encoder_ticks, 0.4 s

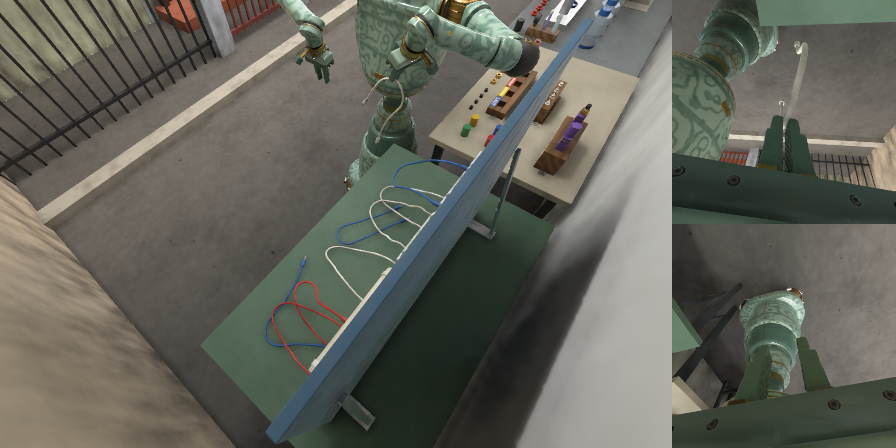R joints 113 36 -116 122 128 -84 103, 345 -140 1065, -13 1 -99, -1 -100 -1, 30. L joints 98 63 -73 120 154 -107 171, 356 200 1216, -11 -42 -90, 97 -24 0, 5. Torso joints 414. Base. Camera 1156 698 1859, -35 -37 -86, -66 75 -6
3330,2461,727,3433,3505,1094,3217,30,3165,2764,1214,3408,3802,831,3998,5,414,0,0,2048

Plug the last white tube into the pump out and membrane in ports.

3330,2462,730,3434,3506,1092,3218,30,3223,2637,1143,3313,3798,861,3938,0,413,0,0,2048
